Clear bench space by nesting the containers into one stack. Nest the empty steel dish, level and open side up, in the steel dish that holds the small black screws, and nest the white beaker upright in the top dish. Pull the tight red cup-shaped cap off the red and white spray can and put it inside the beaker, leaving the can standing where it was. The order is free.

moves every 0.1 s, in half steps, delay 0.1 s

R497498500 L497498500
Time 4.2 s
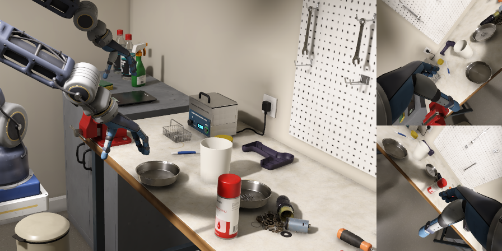C520 R468635569500600500586500551081t513490603i518589604m503590605r489590602e374554545 L452618688500600500414500449081t513510603i518411604m503411605r489410602e357539656

Rm500499500
Ri498500500m500484499r500491501
Ri496500500m500463488r500464495
Ri496500500m501453468r502446473
Ri497500500m502464463r502456456
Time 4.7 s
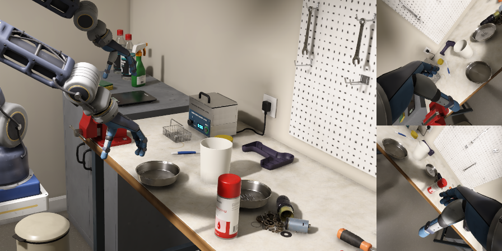C520 R468635569500600500586500551074t513490603i515589604m503562599r489566601e374554545 L452618689500600500414500449081t513510603i518411604m503411605r489410602e357539656

Rm501484473r502480460
Rm501496488r501497478
Rm500498494
Rm500500496r500500497
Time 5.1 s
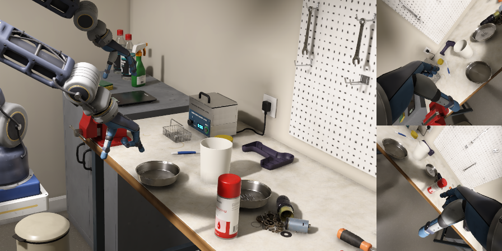C520 R468635569500600500586500551061t513490603i513589604m505537566r492534557e374554545 L452618688500600500414500449081t513510603i518411604m503411605r489410602e357539656

R498498499m500500497r500500499
R501492496498500499500
R505480494495502496500
R509468492492504494500
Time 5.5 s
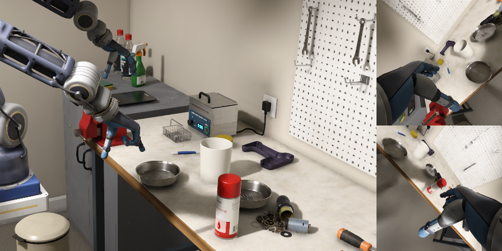C520 R469634569500600499586500551061t513489603i513589604m505537563r492534556e374554545 L452618688500600500414500449081t513510603i518411604m503411605r489410602e357539656

R515458491489504491500
R520448491486506489500e492474548
R523440493484506487500e495468560
R527434499482506488500e497468567
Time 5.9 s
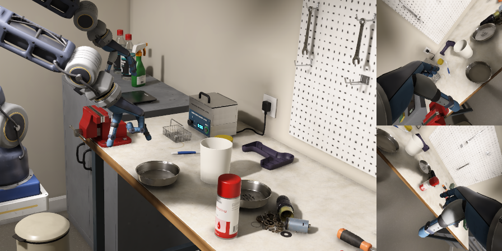C520 R473624567507599490588498548061t513489603i513589604m505537563r492534556e372550553 L452618688500600500414500449081t513510603i518411604m503411605r489410602e357539656

R530430504479504488500e503470572
R535432511479504488500e511470578
R540436520478502490500e521472582
R547446531478500492500e534476585
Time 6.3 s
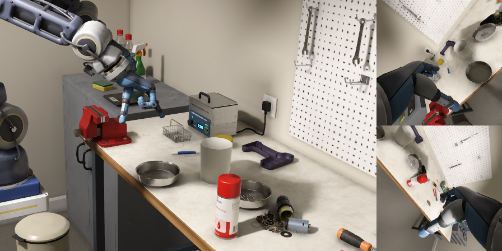C520 R481609568515595474589498545061t513489603i513589604m505537563r492534556e373543569 L452618689500600500414500449081t513510603i518411604m503411605r489410602e357539656

R554458538479500494500e546480586
R560474546481498498500e558486581
R565494550484496500500e570494572
R571514552487496503500
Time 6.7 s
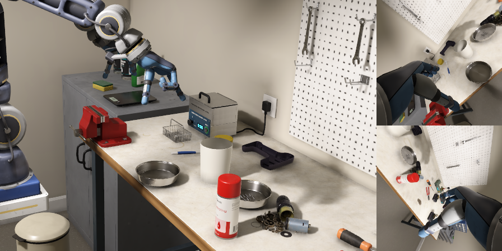C520 R494602577518590460589502546061t513489603i513589604m505537563r492534556e383539587 L452618689500600500414500449081t513510603i518411604m503411605r489410602e357539656

R574532552492496507500
R574548552497494507500e595516538
R572564548502494510500e596522518
R570576541508494512500e600528504 L497498497
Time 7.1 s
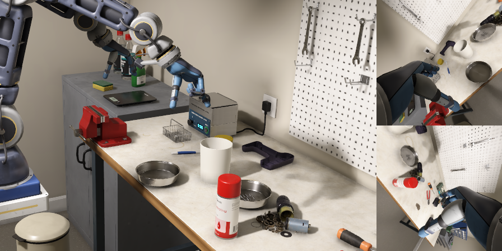C520 R510610588515589456587509549061t513489603i513589604m505537563r492534556e402540599 L452618689500600500414500449081t513510603i518411604m503411605r489410602e357539656

R564584542514494511500e597534494
R556582535518496509500e589538482
R550580528521498509500e582540471
R544574522522500508500e575542465
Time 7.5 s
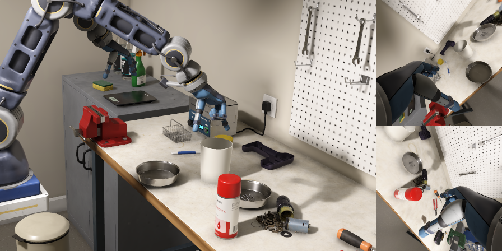C520 R524629597508594467584512553061t513489603i513589604m505537563r492534556e423548598 L452618688500600500414500449081t513510603i518411604m503411605r489410602e357539656

R538564520523502506500e564542459
R533554516523502506500e555540457
R528544510523502506500e547538455
R523536506523504503500e537534458
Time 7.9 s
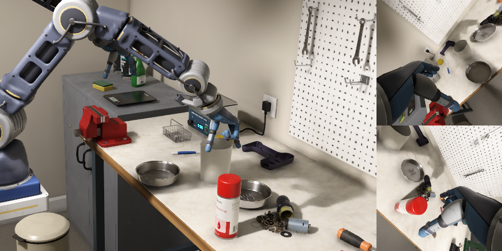C520 R533643601502599483584507554061t513489603i513589604m505537563r492534556e438557590 L452618688500600500414500449081t513510603i518411604m503411605r489410602e357539656

R519526505520504501500e527530463
R515518504516502500500e521524468
R512512502513502500500
R506506499509502502500
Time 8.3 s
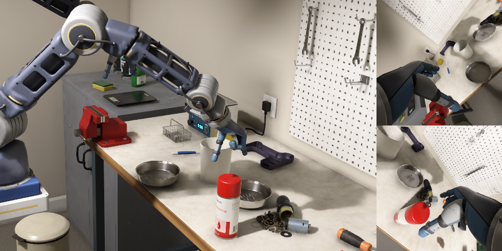C520 R537649603500600497585501552061t513489603i513589604m505537563r492534556e444563582 L452618688500600500414500449081t513510603i518411604m503411605r489410602e357539656

R500502500504502501500
hold
hold
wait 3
R496496499
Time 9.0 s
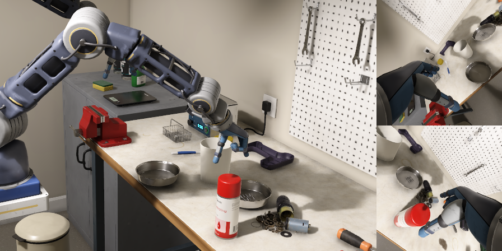C520 R538650603500600500586500551061t513489603i513589604m505537563r492534556e445565580 L452618688500600500414500449081t513510603i518411604m503411605r489410602e357539656

hold
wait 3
Lr500506501
Li501500500m501500500r500528499
Li502500500r501552479
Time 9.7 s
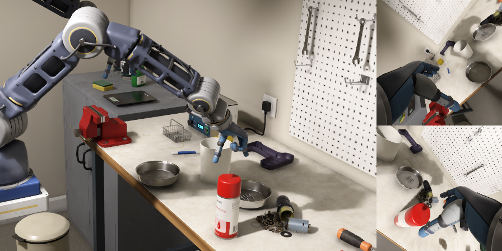C520 R537650603500600500586500551061t513489603i513589604m505537563r492534556e445564580 L452618688500600500414500449081t513510603i518411604m503411605r489411602e357539656

Lm502500500r502548457
Lr500528459
Lr500505476
Lr501501492
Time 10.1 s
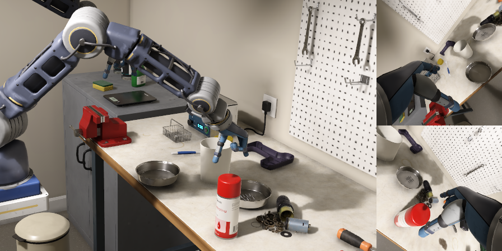C520 R537650603500600500586500551061t513489603i513589604m505537563r492534556e445565580 L452618688500600500414500449081t513510603i520411604m505411605r491467566e357539656

Lr501500496
R497504500 L504502495498500499500r501500496
R497516500 L514510486494502498500
R496528499 L530522473488504496500
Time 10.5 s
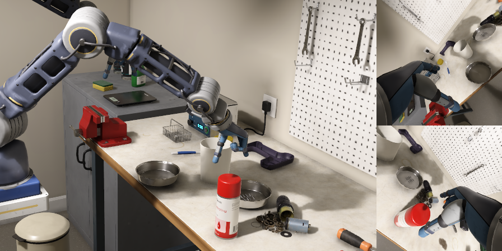C520 R537650603500600500586500551061t513489603i513589604m505537563r492534556e445565580 L453619688500600499414500449081t513511603i520411604m505411605r492467557e357539656

R497530497 L547534461483506492500
R497522500500498500500 L557544451481506492500
R497510500 L564550446478508492500
L565550445476508491500
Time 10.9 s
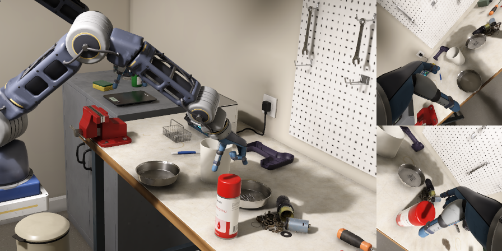C520 R537656603500600500586500552061t513489603i513589604m505537563r492534556e447567578 L463626680504599488412498452081t513511603i520411604m505411605r492467555e367540660

L567550443476508488500
L567550443476508488500
L565550445476508491500
L565552445476508491500
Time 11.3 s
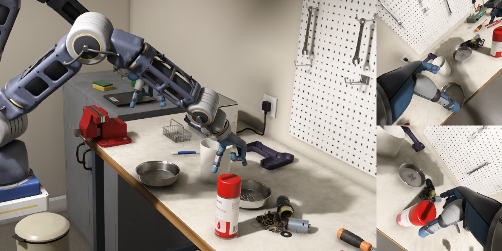C520 R537657603500600500586500552061t513489603i513589604m505537563r492534556e448567578 L478637667510595470409496458081t513511603i520411604m505411605r492467555e382546668

L567552443475508490500
L568550445475508490500
L568550445478508490500
L565552445478506490500
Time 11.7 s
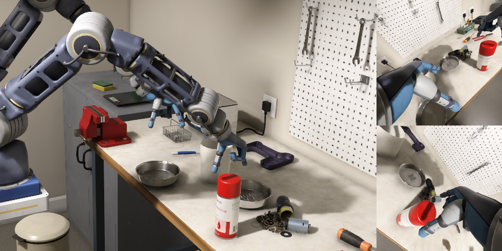C520 R537657603500600500586500552061t513489603i513589604m505537563r492534556e447567578 L493649654513587453406495465081t513511603i520411604m505411605r492467555e399558680

L567552443475506490500
L567552443475508490500
L565552445478508490500
L567550443478508490500
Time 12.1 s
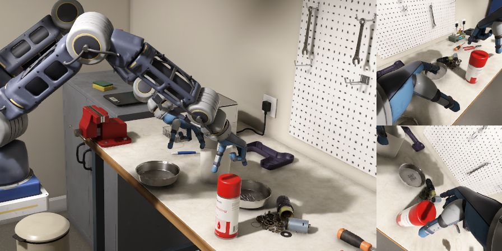C520 R537657603500600500586500552061t513489603i513589604m505537563r492534556e447567578 L509660641516576437404496471081t513511603i520411604m505411605r492467555e414578689

L568550442476508491500
L565550445476508491500
L563548448478508490500
L554542456481506492500
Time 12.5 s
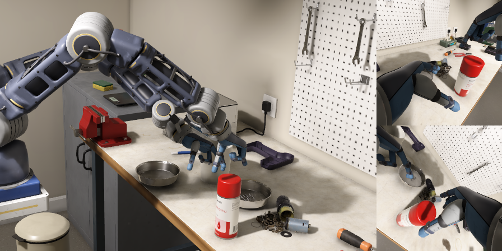C520 R537657603500600500586500552061t513489603i513589604m505537563r492534556e447567578 L524671629516563424403498478081t513511603i520411604m505411605r492467555e427605693

L536532468487502494500
L521518481491502495500
hold
hold
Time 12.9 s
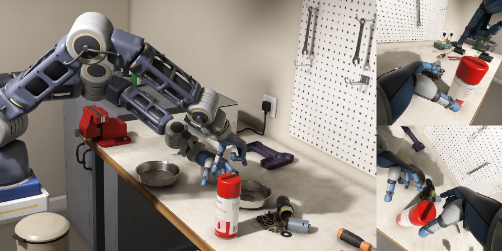C520 R537656603500600500585500552061t513489603i513589604m505537563r492534556e447567578 L533678621516553417402500481081t513511603i520411604m505411605r492467555e432626690

hold
hold
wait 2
L496496499
hold
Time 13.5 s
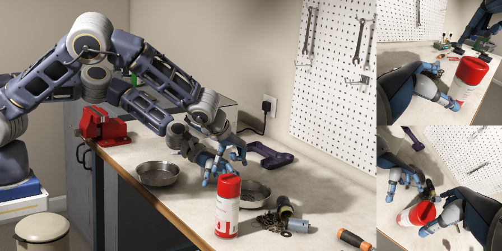C520 R537657603500600500585500552061t513489603i513589604m505537563r492534556e447567578 L534679621516553417402500481081t513511603i520411604m505411605r492467555e432627690

L497496500
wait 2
R498508499 L501508486
R498522499 L504518470
R498530499 L506524458
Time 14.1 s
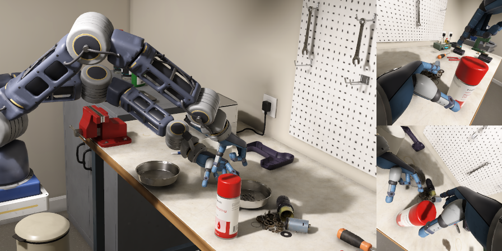C520 R537657603500600500586500552061t513489603i513589604m505537563r492534556e448568578 L534679620516553417402500481081t513511603i520411604m505411605r492467555e432628689

R498532499 L507526454
R498530499 L508528449
R496524499 L508528452
R496512499 L506524458
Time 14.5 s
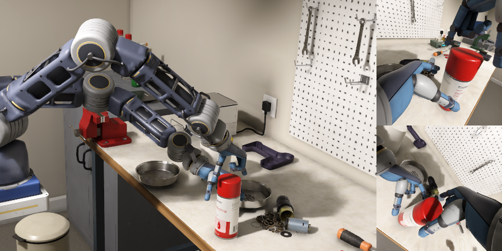C520 R537665603500600500585500552061t513489603i513589604m505537563r492534556e451571576 L536685610516553417402500482081t513511603i520411604m505411605r492467555e435633680

L504518467
L502510481
hold
hold
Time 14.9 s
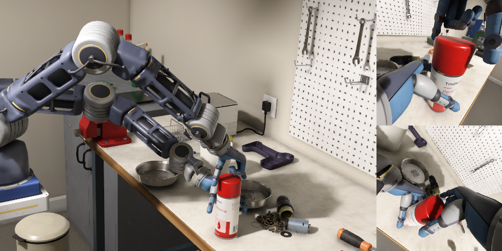C520 R537666602500600500585500552061t513489603i513589604m505537563r492534556e451572575 L537690603516553417402500482081t513511603i520411604m505411605r492467555e437637673

hold
Rt500505501i500496501 Lt500495501i500508501m500505500
hold
Rt500506501i500494501 Li500507501m500505500
Rt500506500i500493500 Lt500494500i500505500m500505500
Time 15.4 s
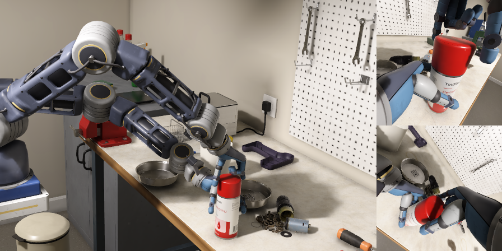C520 R537666602500600500586500552055t513494604i513585605m505537563r492534556e451572575 L537690603516553417402500481077t513506604i520419605m505415605r492467555e437637673

Rt500506500i500494500 Lt500494500i500505500m500505500
Rt500505500i500494500 Lt500494500m500505500
Rt500506500i500494500 Lt500494500i500504500m500505500
Rt500506500i500498500 Lt500494500i500499500m500505500
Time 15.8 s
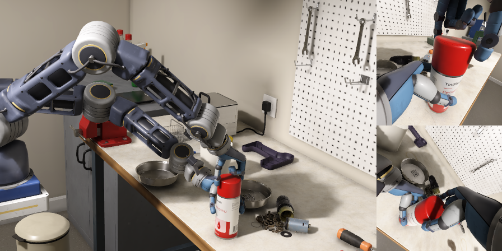C520 R537666602500600500586500552044t513500604i513578605m505537563r492534556e451572575 L537690603516553417402500481065t513500604i520423605m505421605r492467555e437637673

Rt500502500i500497500 Lt500499500i500499500m500505500
Rt501519500i501479500m500500498r500500499 Lt500498500i500501500m500501500
Rt502538494i503460493m500500497r500500497 Lt501479499i500511500m500509499r500500499
Rt504550486i505450484 Lt502460493i499520499m500518497r500500498
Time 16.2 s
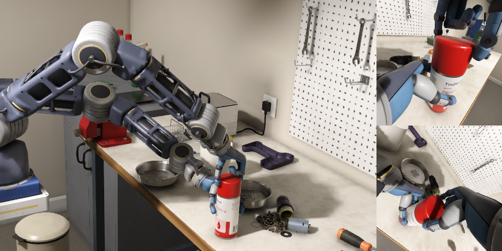C520 R537666602500600500585500552041t513503604i513576605m505537562r492534555e451572575 L537690603516553417402500481063t513499604i520423605m505423605r492467555e437637673

Rm500500497 Lt504449485i498526497m499525495r500500497
Rt504549485i505451483r500500498
Rm500500497r500500498 Lt505450484i498528496m499527494r500500498
Ri506449483r500500498 Lr500500498
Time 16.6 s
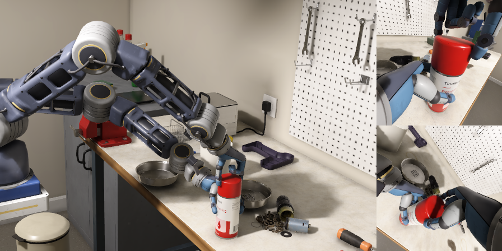C520 R537666602500600500585500552038t512506605i513577605m505537558r492534552e451572575 L537690603516553417402500481058t513495605i520424605m505423605r492466552e437637673

R500494500 Lt505451483r500500498
R500486500t505546485m500500498r500500498
R499478502 Lr500500498
R499470502 L496498499
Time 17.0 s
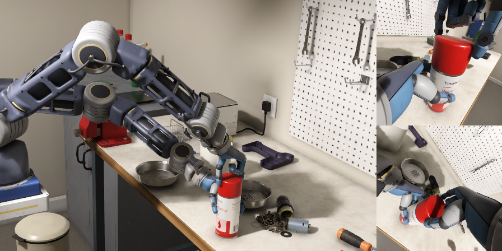C520 R537666602499600500585501552038t512507605i512577605m505537556r492534550e451572576 L537689603516553417402500482058t513495605i520424605m505424605r492466550e437637673

R500456500i507447483m500500498r500501498
R496446499 Lt504451483r500499499
R496446499
R497456500t503545485m500501499r500501499
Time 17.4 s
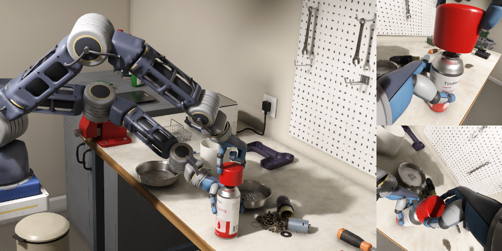C520 R537656602500600500585500552038t513507605i511577604m505537554r492535548e448568577 L537690603516553417402500482058t513495605i520424605m505424605r492466549e437637673

R497472500 Lr500499499
R497486500
hold
hold
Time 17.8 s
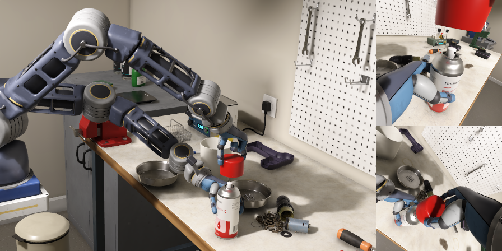C520 R537651602500600500586500552038t513507605i511578604m505538553r492536547e446565579 L537690603516553417402500481058t513495605i520424605m505424605r492465547e437637673

Lr499499499
R497496500t501538490i506454489r500501499 Lt501473496i499515499m500514498r500499500
R497492500t500530494i505461494m500500499 Lt501500500i500501500m500501500r500501500
Rt499523497i504468497 Lt500502500i500498500m500498500r501501501
R497494500t499520498i504472498 Lt501503499i500495500m500496500
Rt500519498i501477498 Lt500511498i500490500m500489500r500500502
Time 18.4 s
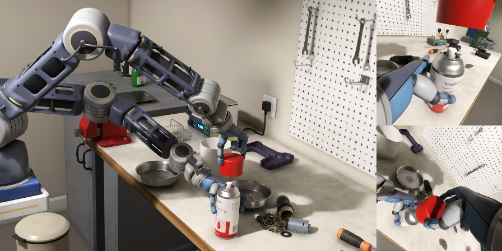C520 R537650602500600500586500552040t511505605i513576605m505538552r492536546e445565579 L537690603516553417402500481063t513498604i520423605m505423605r492465547e437637673

Rt501519499i501480499 Lt500519496i500488499m500488500r500501504
Rt502518499i501482499 L495492509t500514498r499501505
Rt502517500i501483500 L493482525t500504500i500497499m500497500r500501505
R495500509498502499500t502516500i501484500 L490470544r500500504
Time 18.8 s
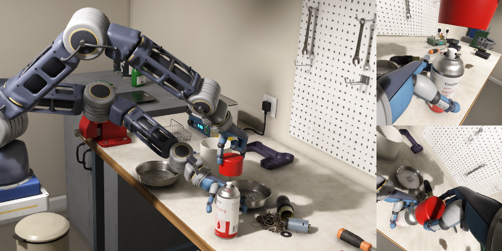C520 R537650603500600500585500552041t510503604i513575605m505538552r492537546e445565579 L537689604516553417402500481081t513514602i520411604m505411605r492466551e437637674

R495504525498506499500t502515500 L485458560t500496501
R495504547501512498500i501485500 L476454574
R493502569500518500500 L464456579
R493500585500522500500 L444468576500500500500t500499501
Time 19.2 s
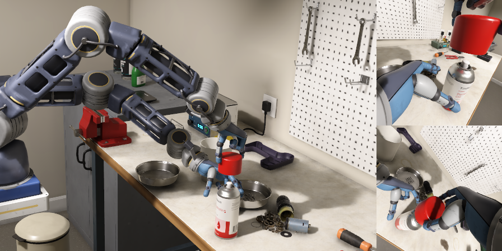C520 R537651608500600500588500548041t511502604i513575606m505538552r492537546e445564584 L534682616516553417402500481081t513512603i520411604m505410605r492466555e433629686

R493500595500524500500t501514500 L423482569
R493502597500524500500 L413492563
R492506599498524499500t502514500i500486499 L410496561
R493508597500524500500 L410496561
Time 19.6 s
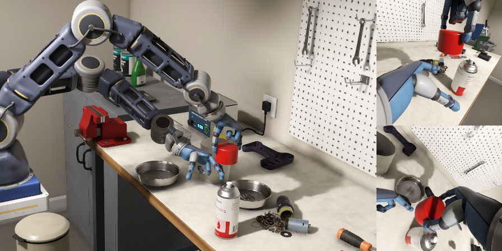C520 R536652628500600500595500532041t512502604i513575606m505538552r492537546e444562604 L519677632516553417402500481081t513510603i520411604m505410605r492466555e422622706

R492510599500524500500 L408494562
R493512597500524500500 L408494562
R492512599501524498500 L410496561
R493512597500524497500 L410496561
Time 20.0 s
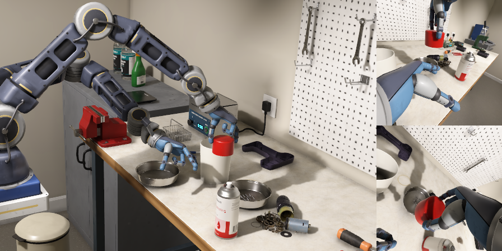C520 R535655649499600500599501514042t513502605i512575605m505538552r492537546e440567630 L500677645517553417402500481081t513511603i520411604m505410605r492466555e406619723

R493514597498524499500 L410496561
R493514597500524500500 L410496561
R493514597500526500500 L410496561
R494514593500524500500 L410496561
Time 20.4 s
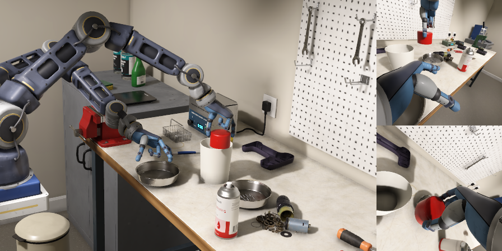C520 R534658671500600500600500496041t513502605i512575605m505538552r492537546e435580652 L480676659516553417402500481081t513511603i520411604m505410605r492466555e386618735

R495514586501522498500 L411498559
R495510570501518498500 L411496559
R494508549500512500500 L410496561
R497504526500508500500 L411496559
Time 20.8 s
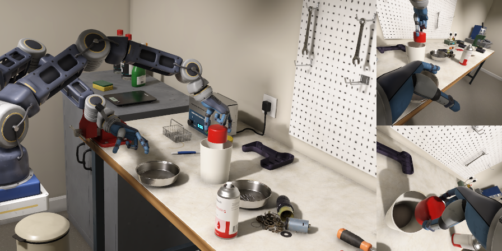C520 R533661690500600500598500479041t513502605i512575605m505538552r492537546e433596664 L460676673516553417402500481081t513511603i520411604m505410605r492466555e362619742

R498500509 L415496554
L429498546
L449498534e430514495
Rt499514500 L469498519e461516494
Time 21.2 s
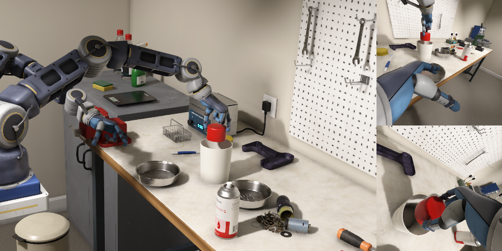C520 R533662693500600500597500476041t513502605i512575605m505538552r492537546e433599665 L443675685516553417402500481081t513511603i520411604m505410605r492466555e338621743

L487498507e484506497
hold
hold
hold
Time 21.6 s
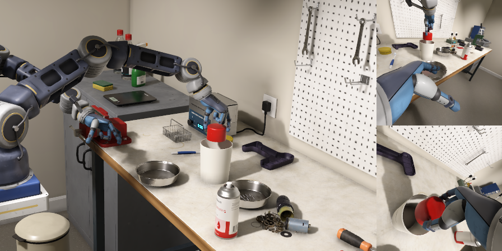C520 R533662693500600500597500476042t512502604i512574605m505538552r492537546e433599665 L439675688516553417402500481081t513511603i520411604m505410605r492466555e332623742

R498498499
L500498497
L501498496
hold
hold
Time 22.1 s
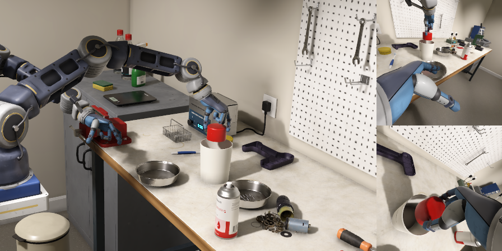C520 R533662694500600500597500476042t512502604i512574605m505538552r492537546e433599665 L439675687516553417402500481081t513511603i520411604m505410605r492466555e333623742

Rt501515500
hold
R500500497
R500514497
R498530499
R498544499
R498550499
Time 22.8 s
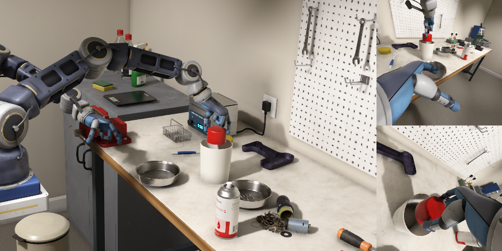C520 R533665694500600500597500476042t512502604i512574605m505538552r492537546e434601665 L439675687516553417402500481081t513511603i520411604m505410605r492466555e333623742

R500552497
R500554497
R498554499
R500552500
